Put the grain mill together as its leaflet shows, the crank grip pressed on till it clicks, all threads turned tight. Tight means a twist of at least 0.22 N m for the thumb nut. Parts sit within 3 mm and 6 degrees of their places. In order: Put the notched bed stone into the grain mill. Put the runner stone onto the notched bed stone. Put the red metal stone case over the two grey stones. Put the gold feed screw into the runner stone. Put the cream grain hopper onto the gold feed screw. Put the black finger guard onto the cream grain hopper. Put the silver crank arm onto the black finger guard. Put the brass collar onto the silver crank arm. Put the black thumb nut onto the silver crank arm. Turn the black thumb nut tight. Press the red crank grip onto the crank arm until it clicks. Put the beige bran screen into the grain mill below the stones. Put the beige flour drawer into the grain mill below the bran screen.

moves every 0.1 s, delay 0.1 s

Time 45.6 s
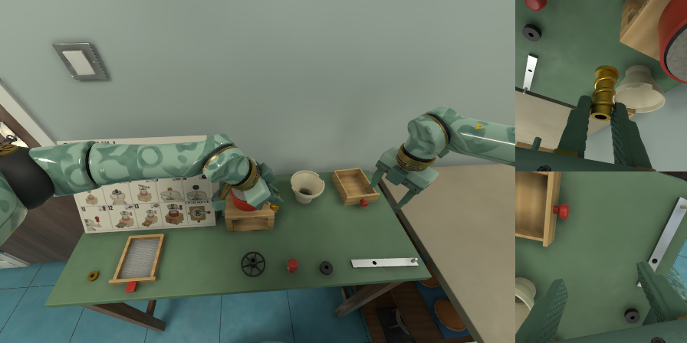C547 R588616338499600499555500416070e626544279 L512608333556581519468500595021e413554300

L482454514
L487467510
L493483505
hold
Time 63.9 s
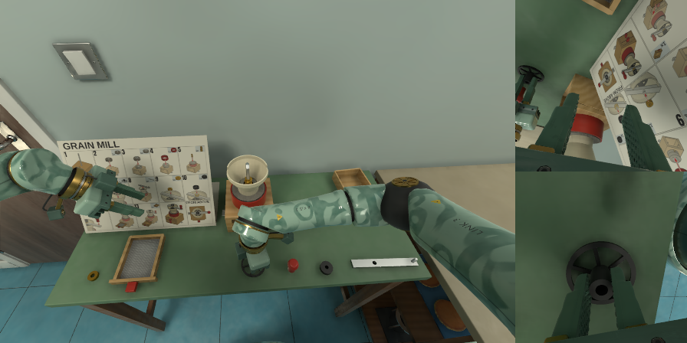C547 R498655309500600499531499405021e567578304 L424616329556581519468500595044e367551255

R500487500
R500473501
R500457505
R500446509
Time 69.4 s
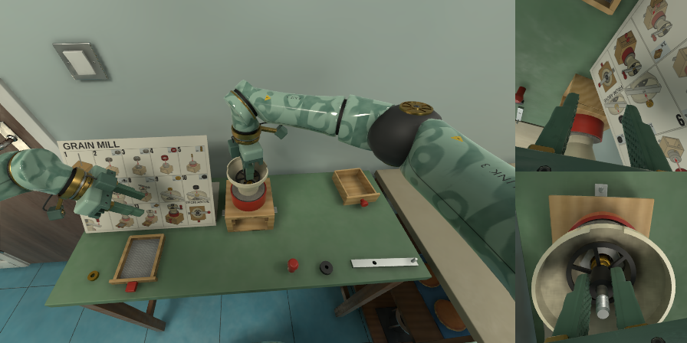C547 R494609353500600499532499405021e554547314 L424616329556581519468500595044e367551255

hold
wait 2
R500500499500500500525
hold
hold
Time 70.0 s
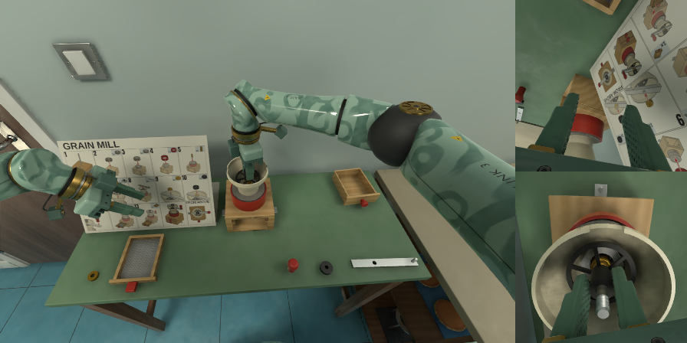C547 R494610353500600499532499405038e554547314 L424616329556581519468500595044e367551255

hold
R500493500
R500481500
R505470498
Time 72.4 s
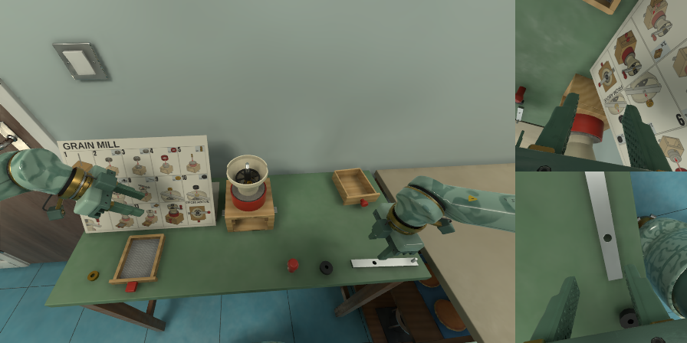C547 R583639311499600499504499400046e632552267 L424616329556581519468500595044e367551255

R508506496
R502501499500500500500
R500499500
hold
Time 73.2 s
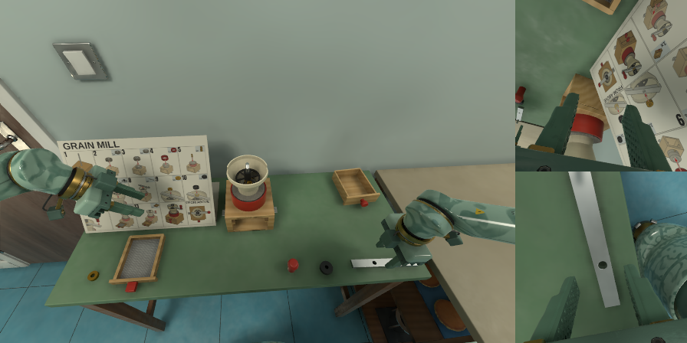C547 R588646309500600500503500400046e632553265 L424616329556581519468500595044e367551255

R501526499e494510509
R500520499e495507508
R500512500
hold
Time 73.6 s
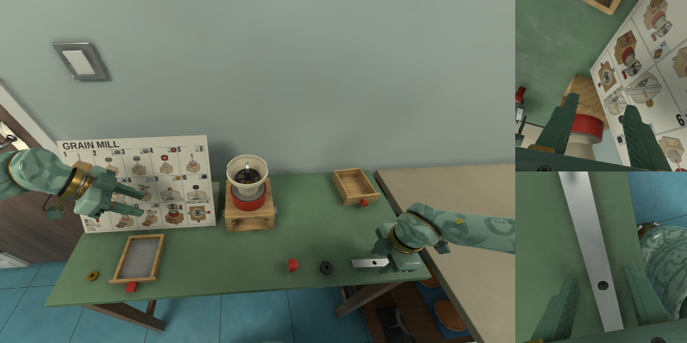C547 R589656308500600500503500400046e630557268 L424616329556581519468500595044e367551254

hold
R500500499
hold
R500500500500500500460
R500499500500500500460
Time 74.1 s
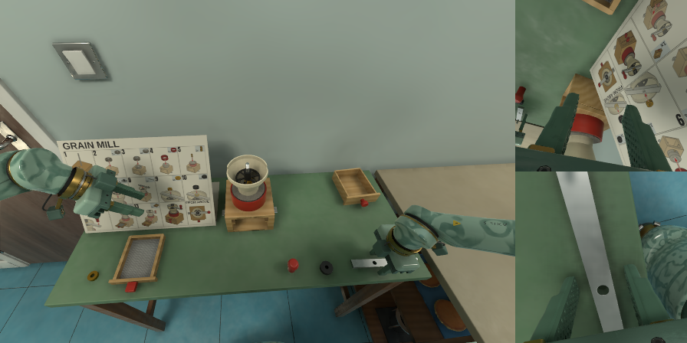C547 R589658308500600500503500400046e630558268 L424616329556581519468500595044e367551254

R500499500500500500460
hold
hold
hold
R500493499
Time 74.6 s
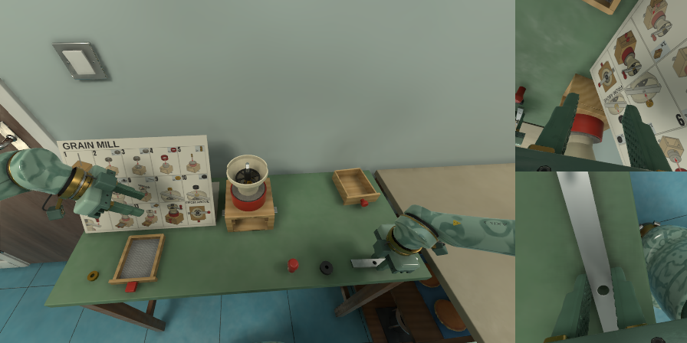C547 R589658308500600500503500400022e630558268 L424616329556581519468500595044e367551254

R499481500
R490470500
R473464498
R457463499
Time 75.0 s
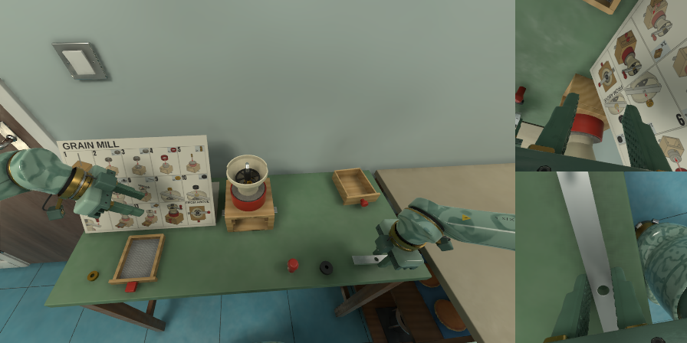C547 R586649308500600500503500400022e631555267 L424616329556581519468500595044e367551255

R448465501
R444466504e481501534
R445467507500499500500
R446467512
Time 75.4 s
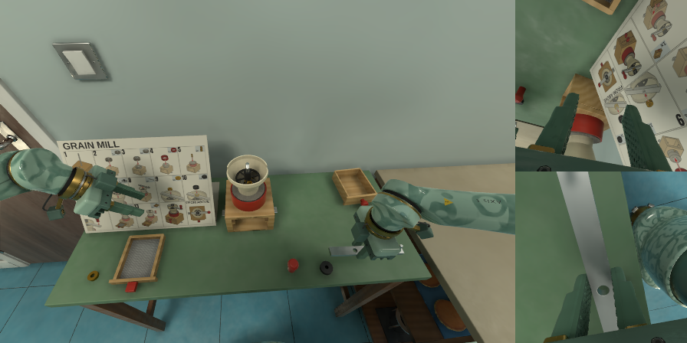C547 R564634309500600500503500400022e626555276 L424616329556581519468500595044e367551255

R446468516
R446469520
R447470522500499500500
R448470524
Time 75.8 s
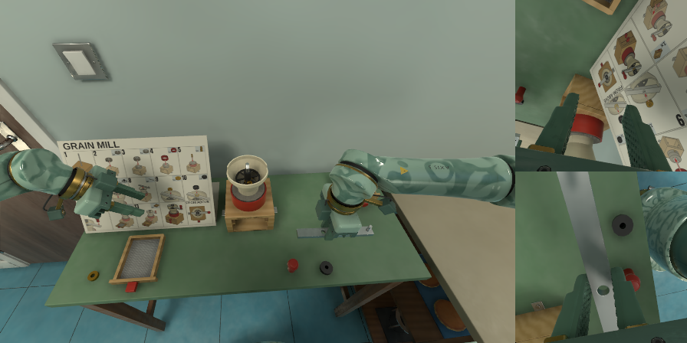C547 R542621316500600500504500400022e612555293 L424616329556581519468500595044e367551255

R448470524e453486533
R448469524
R448469524
R449470524500499500500
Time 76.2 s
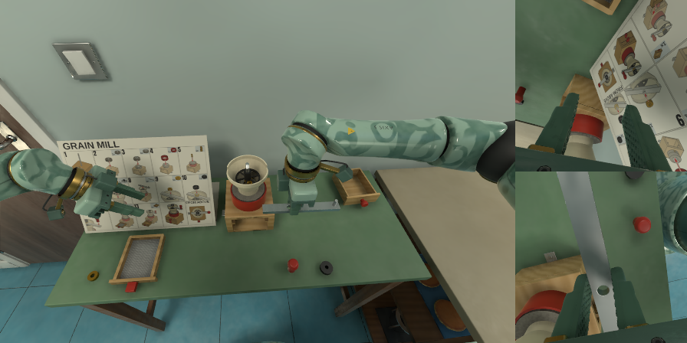C547 R520608326500600500504500400022e592550307 L424616329556581519468500595044e367551254

R451471523
R457474520
R468481515
R481488509
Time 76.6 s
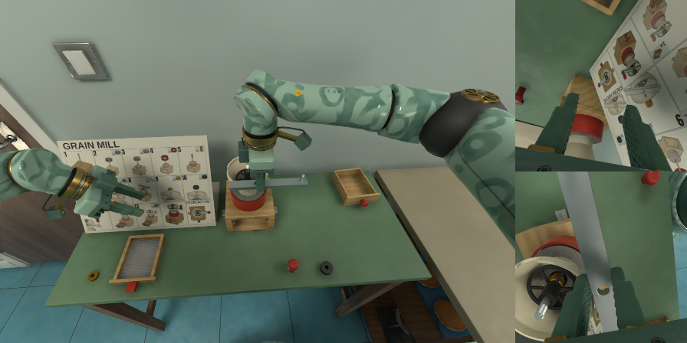C547 R501597335501600499505499400022e571543314 L424616329556581519468500595044e368551254

R492495504
hold
hold
R501499500
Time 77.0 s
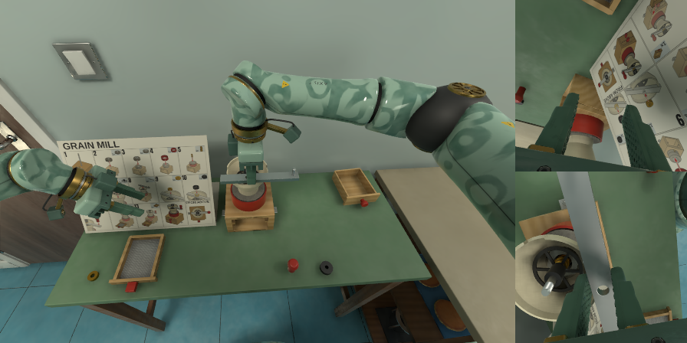C547 R497595337500600500505500400022e566541315 L424616329556581519468500595044e367551254

R500499504
R500500514
R500501524
R499501530
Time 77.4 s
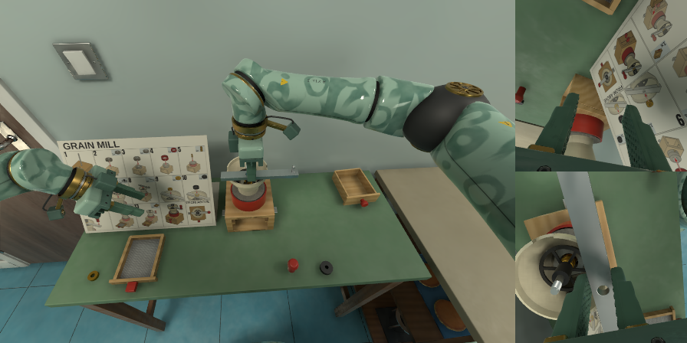C547 R497595341500600499505499400022e565541315 L424616329556581519468500595044e367551255

R499502529501500501500
R499503524
R500503516
R500502508
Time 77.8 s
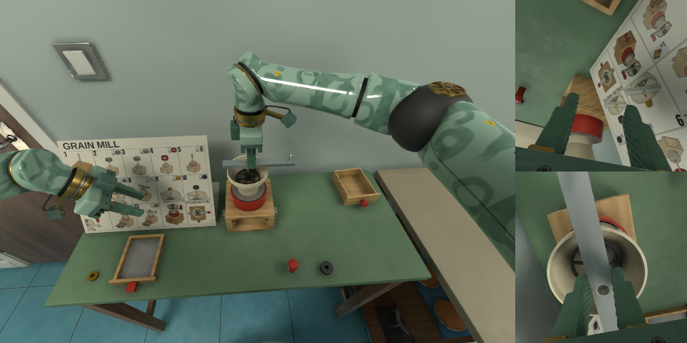C547 R496596352499600499505500400022e560541315 L424616329556581519468500595044e367551254

hold
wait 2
R500500499
R499501499
R499503499500500499500
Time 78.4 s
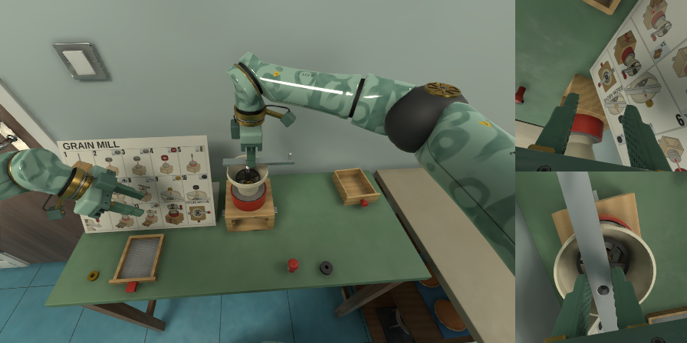C547 R496597353499600500505500400022e558541315 L424616329556581519468500595044e367551254

R500505499
R500505499
R500505499
R500505499
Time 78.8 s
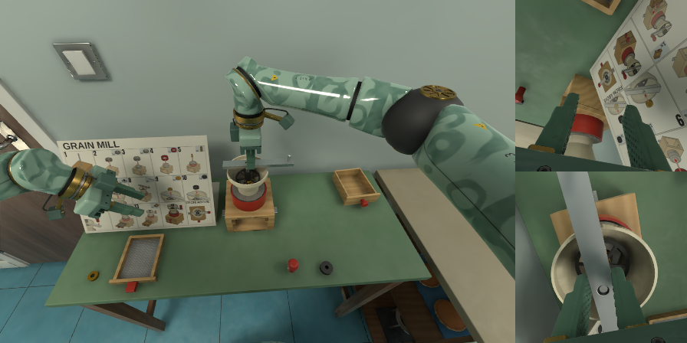C547 R496599353500600500505500400022e558542315 L424616329556581519468500595044e367551254

R500505499
R500504499
R501504500
R501504500
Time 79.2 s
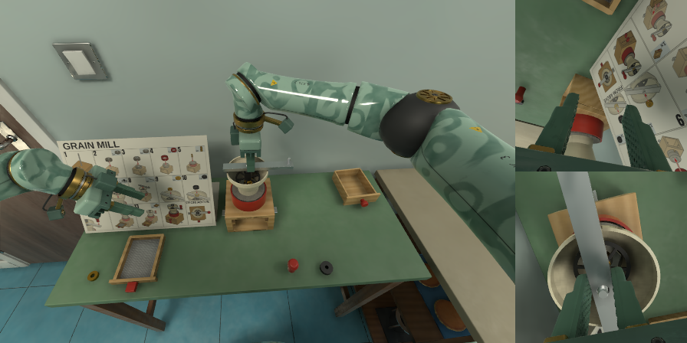C547 R496601353500600500505500400022e558544315 L424616329556581519468500595044e367551254

R500505500
R500506499
R501507499
R500507499
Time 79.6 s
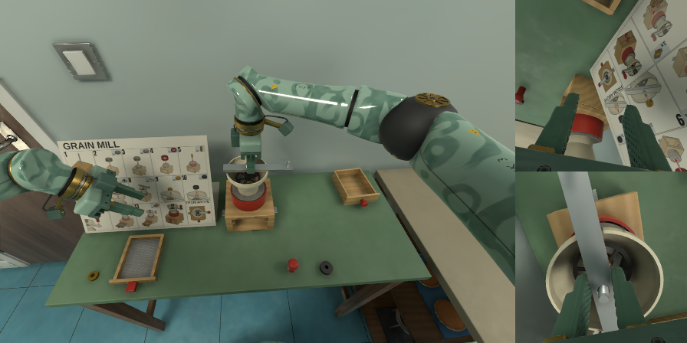C547 R496603353499600500505500400022e558545315 L424616329556581519468500595044e367551255

R500499500500500500500
hold
hold
hold
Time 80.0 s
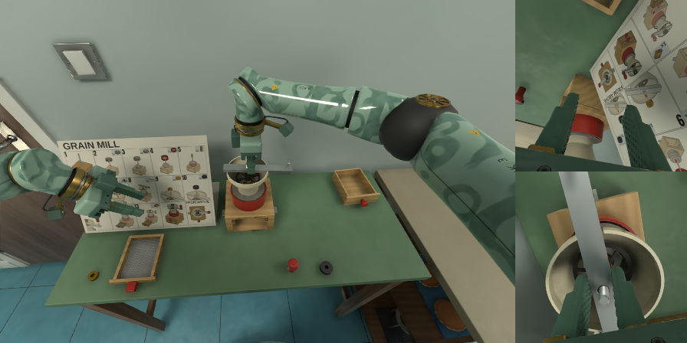C547 R496603353499600500505500400022e558545315 L424616329556581519468500595044e367551254

R500499499
hold
R500500499
R500501499500500499500
R500503499
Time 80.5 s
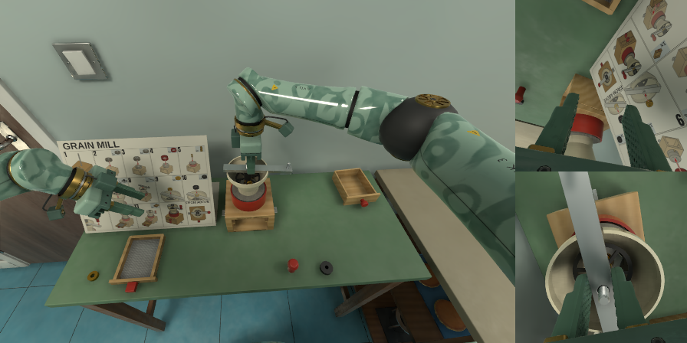C547 R496603353499600500505500400022e558545315 L424616329556581519468500595044e367551254

hold
hold
R500501499
R500499499
R500498499499501499500
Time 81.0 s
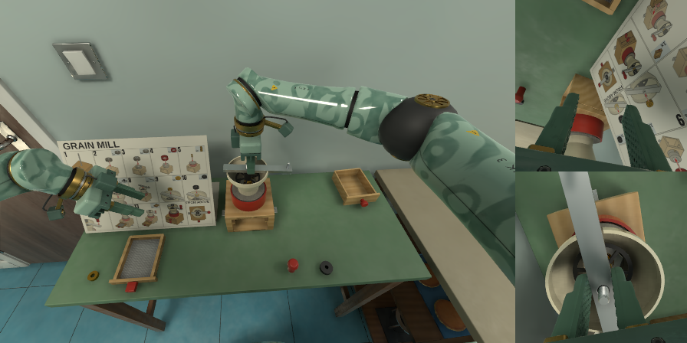C547 R496603353500600501505501400022e558545315 L424616329556581519468500595044e367551255

hold
R500499499500501500500
hold
hold
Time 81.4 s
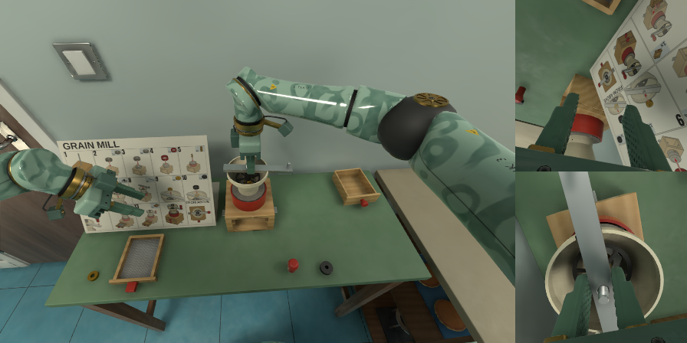C547 R496603353500600500504500400022e557545315 L424616329556581519468500595044e367551254

hold
R500500500
R500502500
R500503499
R500505499
R500507499
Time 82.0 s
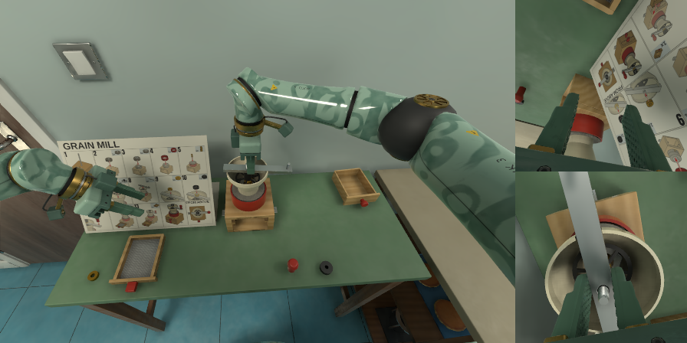C547 R496603353500600500504500400022e558545315 L424616329556581519468500595044e367551255

R500499500
hold
hold
R500500499
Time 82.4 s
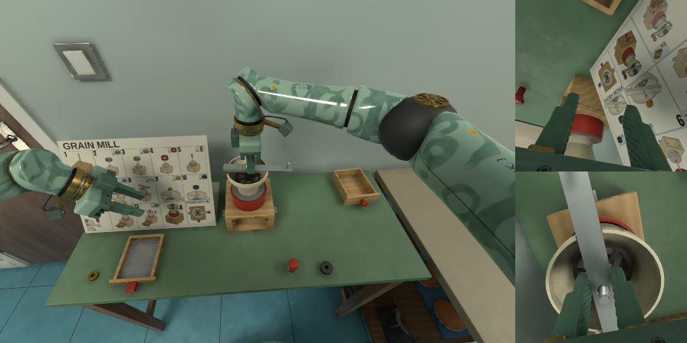C547 R496603353500600500504500400022e557545314 L424616329556581519468500595044e367551254

hold
hold
R500501499
R500503499
hold
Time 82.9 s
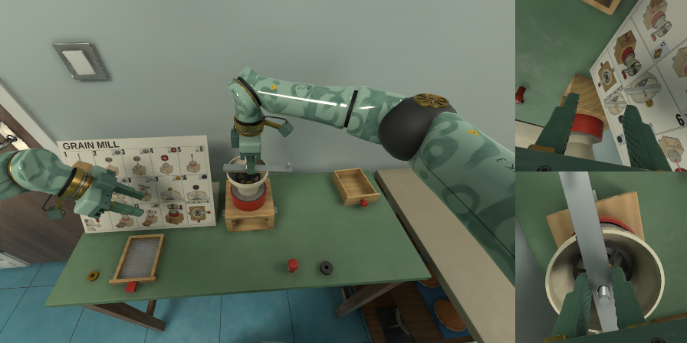C547 R496603353500600500504500400022e558545315 L424616329556581519468500595044e367551254

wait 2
R500501499
R500499499
R500499499500502500500
R500499499500503500500
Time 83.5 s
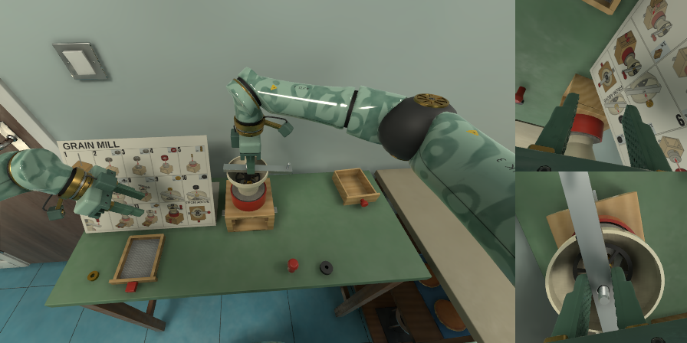C547 R496603353500600500504500400022e558545315 L424616329556581519468500595044e367551254

hold
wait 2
R500500499
R500502499
R500504499
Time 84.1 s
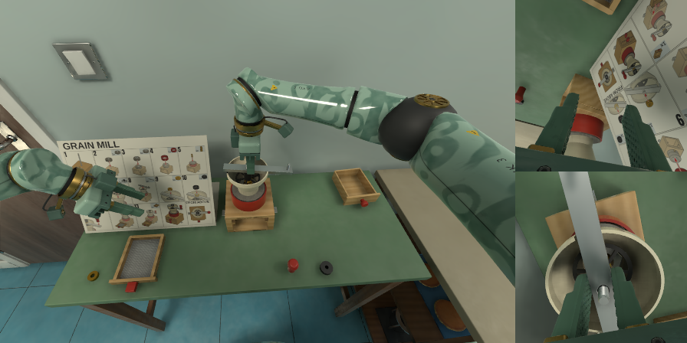C547 R496603353500600500501500400022e558545315 L424616329556581519468500595044e367551254

R500506499
R500499500
hold
hold
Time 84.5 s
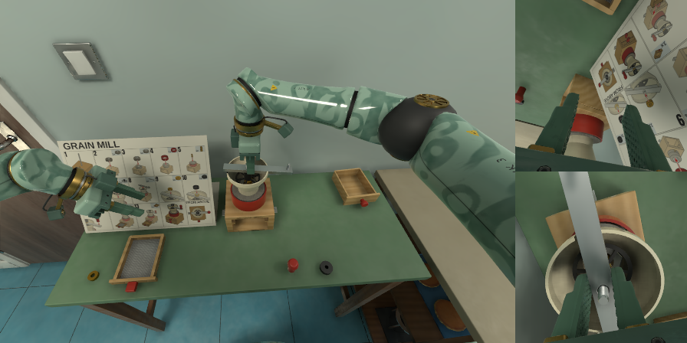C547 R496603353500600500501500400022e558545315 L424616329556581519468500595044e367551255

hold
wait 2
R500501499
R500503499
hold
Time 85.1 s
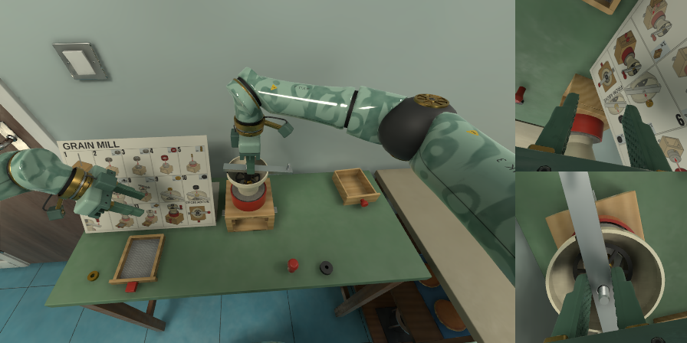C547 R496603353500600500501500400022e558545315 L424616329556581519468500595044e367551254

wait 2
R500501499
R500499499
R500498499499501500500
R500498499500502500500
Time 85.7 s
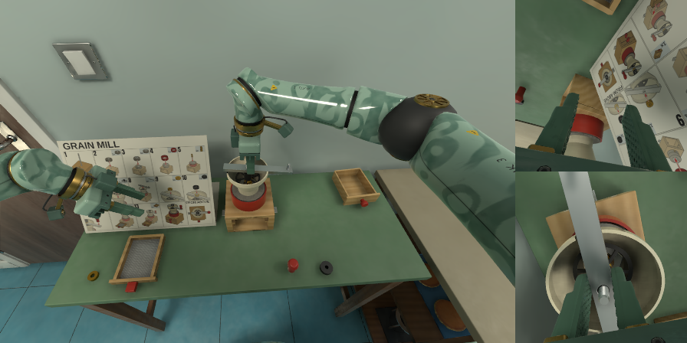C547 R496603353500600500501500400022e558545315 L424616329556581519468500595044e367551254

R500499499500502500500
R500499499
hold
hold
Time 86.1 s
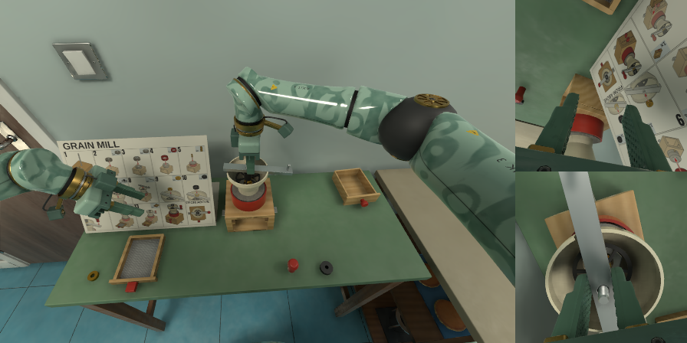C547 R496603353500600500499500400022e558545315 L424616329556581519468500595044e367551254

R500500499
R500502499
R500504499
R500505499
R500499500
hold
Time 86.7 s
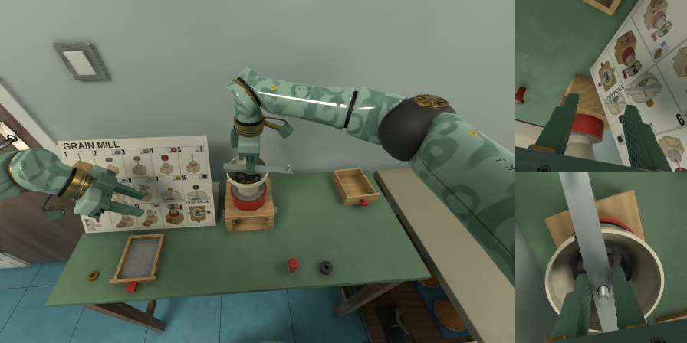C547 R496603353500600500499500400022e558545315 L424616329556581519468500595044e367551255

hold
hold
hold
hold
R500501499
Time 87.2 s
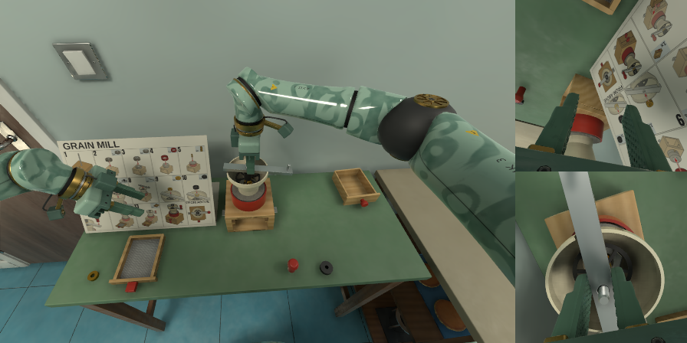C547 R496603353500600500499500400022e558545315 L424616329556581519468500595044e367551255

R500503499
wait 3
R500501499
R500499499500499500500
R500498499500495500500
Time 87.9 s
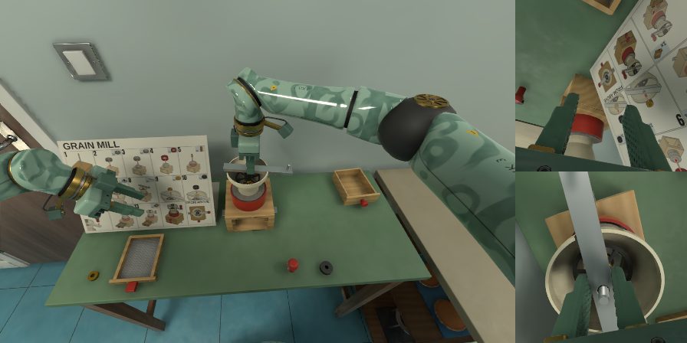C547 R496603353500600500499500400022e558545315 L424616329556581519468500595044e367551255

R500498500500491500500
R500499500500493500500
R500499500
hold
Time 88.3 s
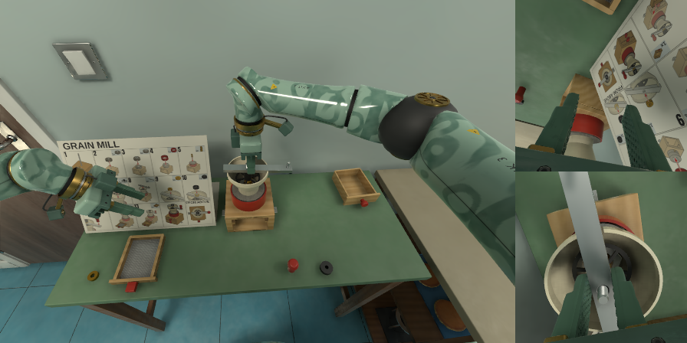C547 R496603353500600500508500400022e558544315 L424616329556581519468500595044e367551255

hold
R500500500
R500502499
R500504499
R500505499
